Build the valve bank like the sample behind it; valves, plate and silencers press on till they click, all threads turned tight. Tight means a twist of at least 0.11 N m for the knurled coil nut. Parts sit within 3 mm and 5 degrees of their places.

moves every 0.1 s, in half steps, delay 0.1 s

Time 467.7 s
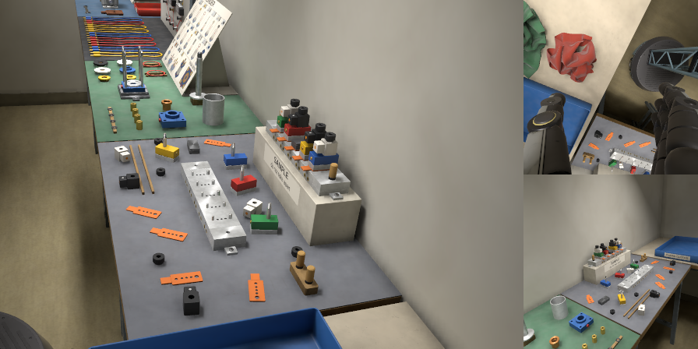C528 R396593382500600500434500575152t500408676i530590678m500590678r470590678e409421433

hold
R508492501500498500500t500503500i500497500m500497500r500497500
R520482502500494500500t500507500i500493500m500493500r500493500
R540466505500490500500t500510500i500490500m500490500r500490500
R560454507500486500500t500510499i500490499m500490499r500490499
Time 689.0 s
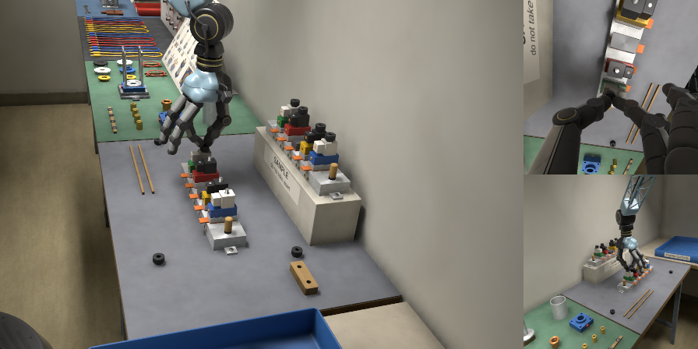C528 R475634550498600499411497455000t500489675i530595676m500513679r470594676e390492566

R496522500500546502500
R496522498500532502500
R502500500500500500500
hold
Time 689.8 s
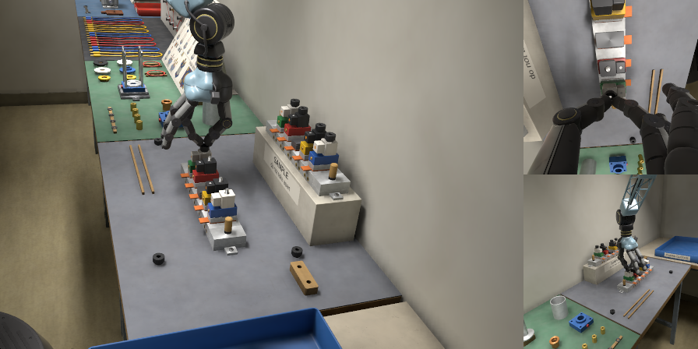C528 R476634550497600500402497480000t500490675i530595676m500512678r470594676e389494569

R500502500t500520489i500503499m500467481r500504499
Rt500508495i500513494m500482491r500516492
Rt500496499i500522488m500499498r500519489
Rt500492501i500520487m500504500r500516490
Rt500491501i500514490m500505500r500515488
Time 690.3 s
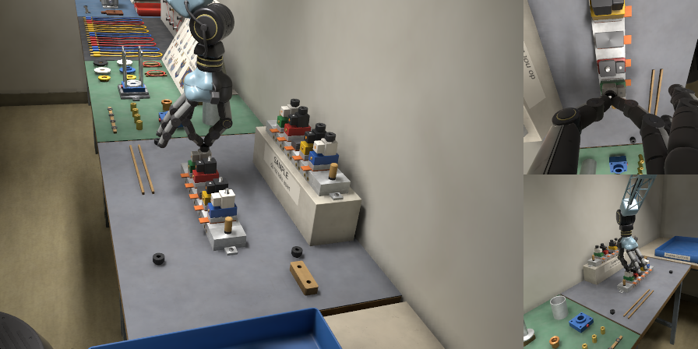C528 R475634550497600500402497480000t500489675i530608670m500512678r470608670e389494569

Rt500492502i500509492m500505501r500512491
Ri500509492m500502500
Rt500499500i500505496
Rt500501500i500504496
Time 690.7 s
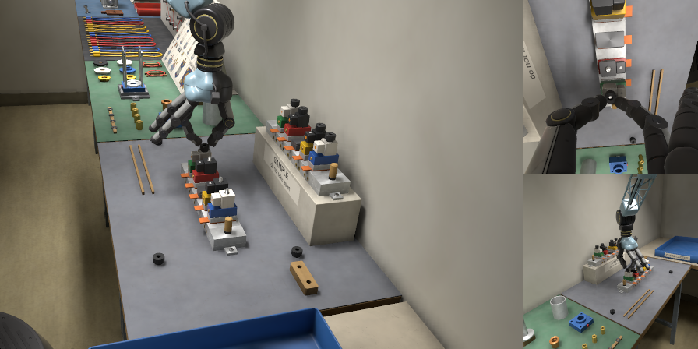C528 R476634550498600499402497480013t500480676i530621660m500517678r470624657e389494569

Ri500502498
hold
hold
R498488502500496500500
R495478507500490500500
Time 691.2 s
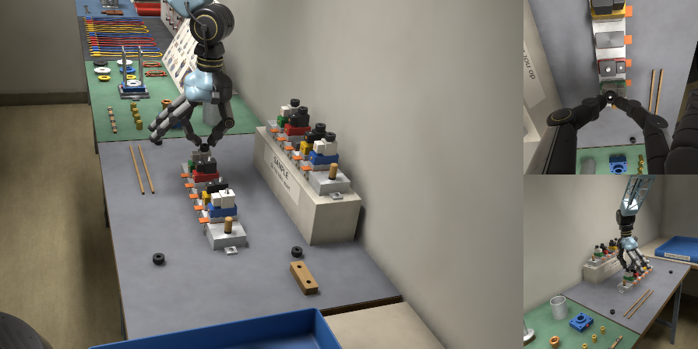C528 R476634550498600499402498480012t500481676i530624657m500517678r470625657e389494569

R488480519500474500500
R478492534500454500500
R468500548500434500500
R459504557500420500500
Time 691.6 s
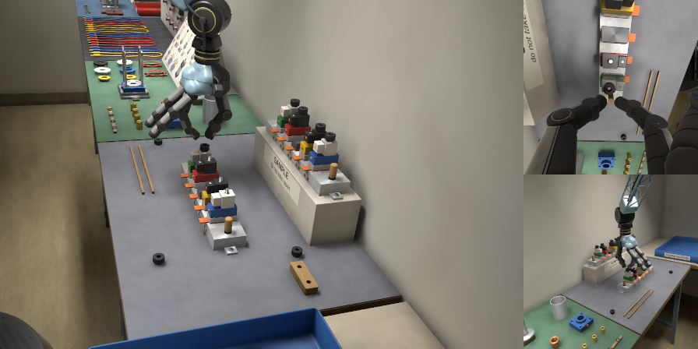C528 R473631554498600499407498462012t500481676i530625657m500517678r470625657e385490568

R453510567500410500500
R451514572500402500500
R450516576498398500500
R448518574498398500500
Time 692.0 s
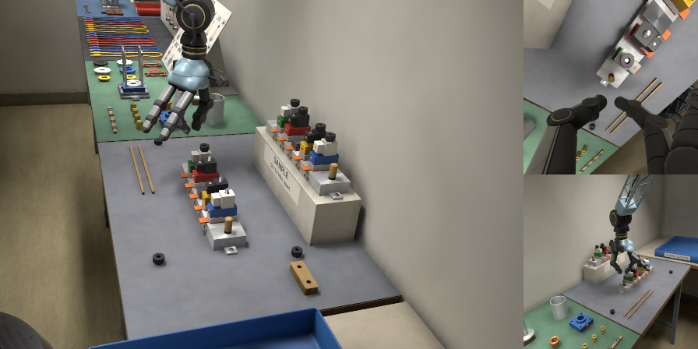C528 R464633567499600498448497415012t500481676i530625657m500517678r470625657e381485566

R448520576500398502500
R448522574500400502500
R449522572500400500500
R449524572502400500500
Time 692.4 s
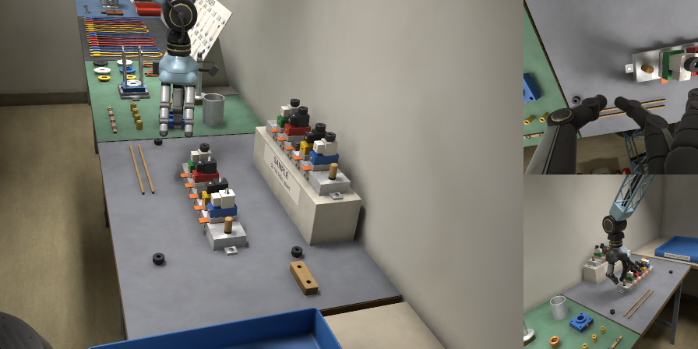C528 R453637583500600496519496402012t500481676i530625657m500517678r470625657e378483565

R451524571502404500500
R456526565502410500500
R463524556500424500500
R471522543500440500500
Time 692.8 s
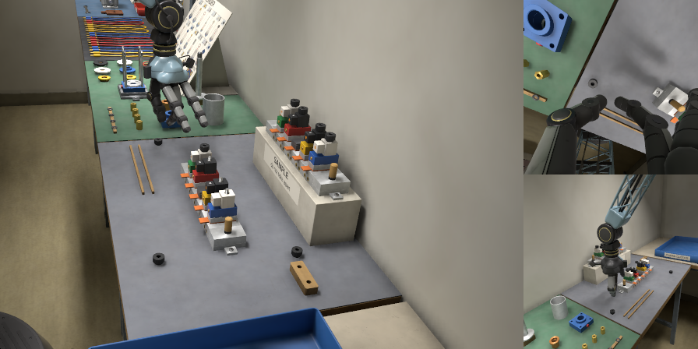C528 R443642597503600498578496437012t500481676i530625657m500517678r470625657e378483565

R480520530502458500500
R486518518502474500500
R493510509500488500500
R498504504500496500500
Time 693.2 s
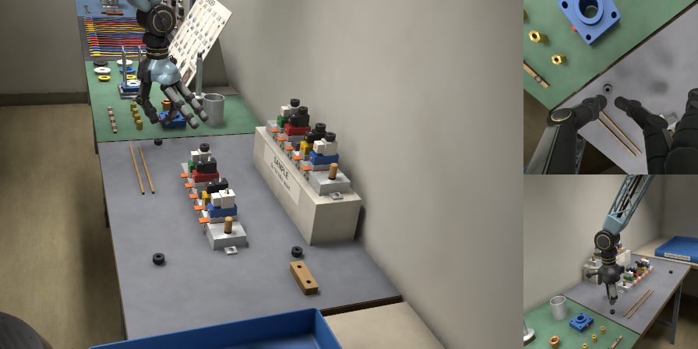C528 R439646604504600499594496467012t500481676i530625657m500517678r470625657e380485566

hold
hold
R499514496
R499528494
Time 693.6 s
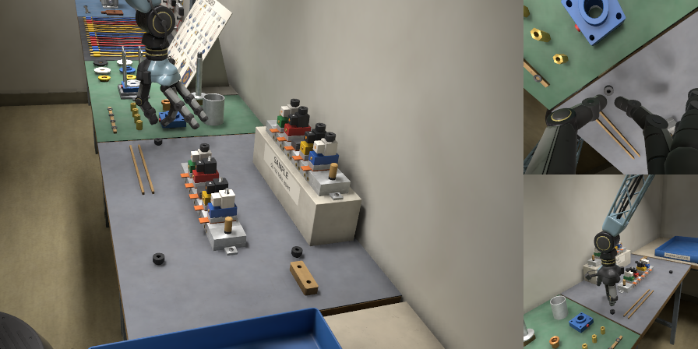C528 R438647605504600499595496469012t500481676i530625657m500517678r470625657e380485566

R499542494
R500546496502500502500
R498540498
R502528498
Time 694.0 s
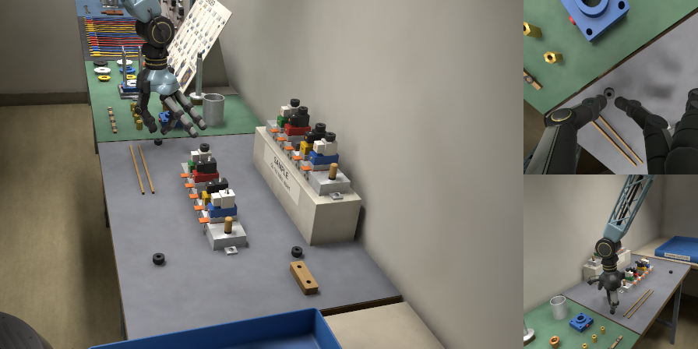C528 R438655604503600499595497469012t500481676i530625657m500517678r470625657e384489569

hold
R498504500
R500500500
hold
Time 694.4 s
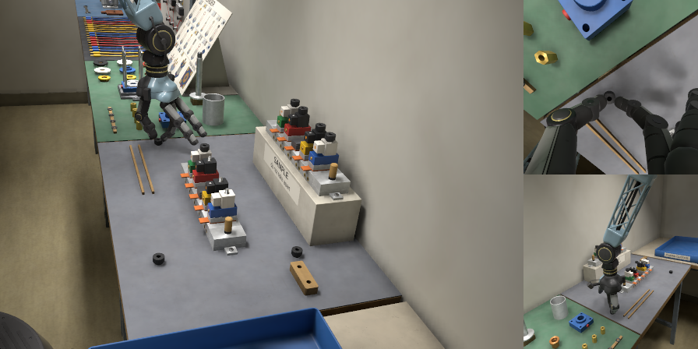C528 R438658604503600499595497469012t500481676i530625657m500517678r470625657e386491569

hold
Rt500502500m500499500
Rt500506500m500496500
hold
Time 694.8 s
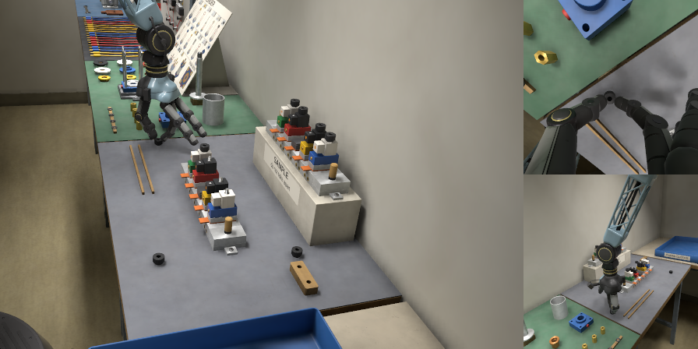C528 R438658604503600499595497469012t500482676i530625657m500517678r470625657e386491569

Rt500506500m500495500
Rt500506500m500495500
Rt500503498m500496498
Rt500509495i500495504m500486493r500496504
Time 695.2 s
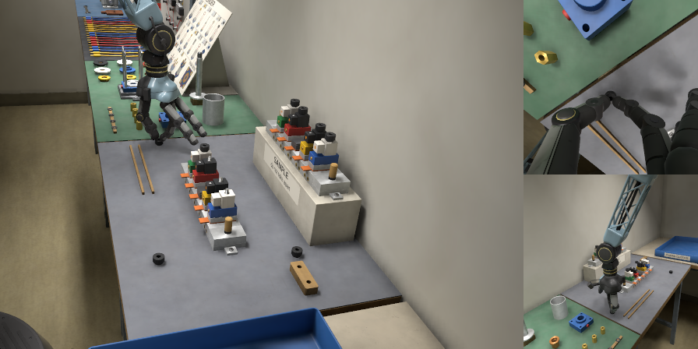C528 R438658604503600499595497469001t500488676i530625657m500513678r470625657e386491569

R500502500t500514492i500493506m500477487r500493506
R500502500t500517491i500492506m500473486r500493506
Ri500492506r500492506
Ri500492506r500492506
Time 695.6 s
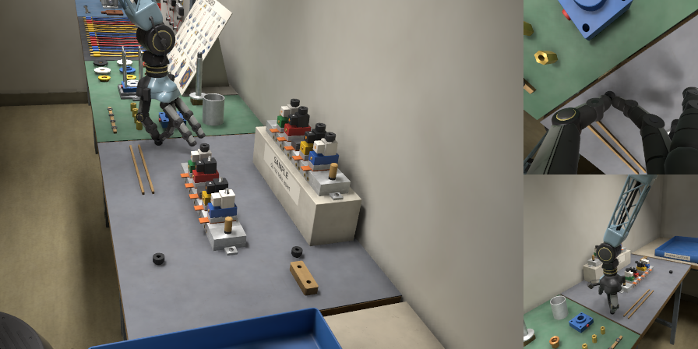C528 R438658604503600499595497469000t500489675i530618662m500512678r470619662e386491569

Ri500492505r500492506
Ri500492505r500492505
Ri500492505r500492505
Ri500492505r500494504
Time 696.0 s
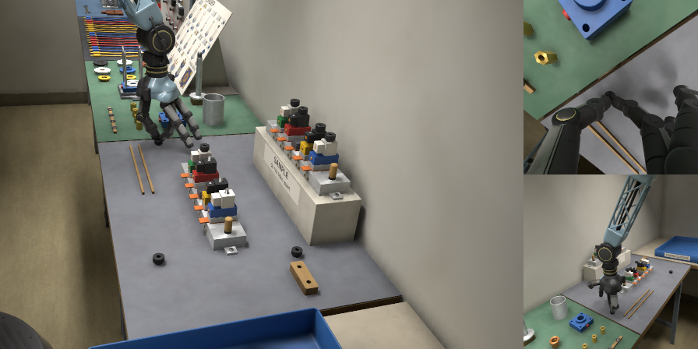C528 R438658604503600499595497469000t500489675i530608669m500512678r470609669e386492569

Ri500492505r500493504
Ri500493504r500496502
R500498500
R500486498i500498501r500498501
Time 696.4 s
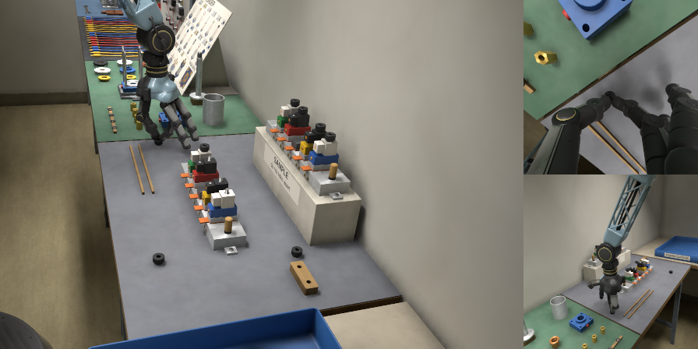C528 R438658604503600499595497469000t500489675i530599675m500512678r470601674e386492569

R502472496500494500500
R508458487500478500500
R515452474500458500500
R527448459500434500500
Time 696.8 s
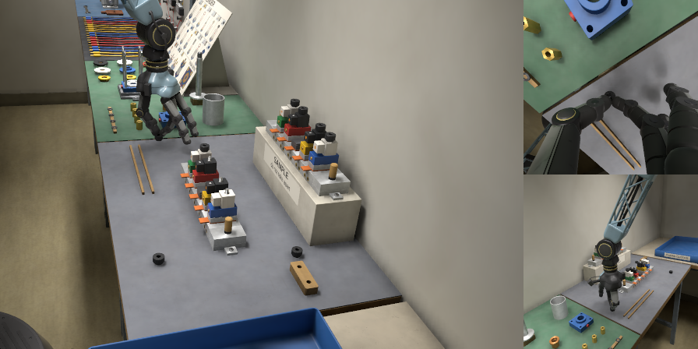C528 R439653603503600500597497475000t500489675i530597676m500512678r470599675e385488566

R533450448498418500500
R535456444498410500500
R535460444500408500500
R535464444500408502500
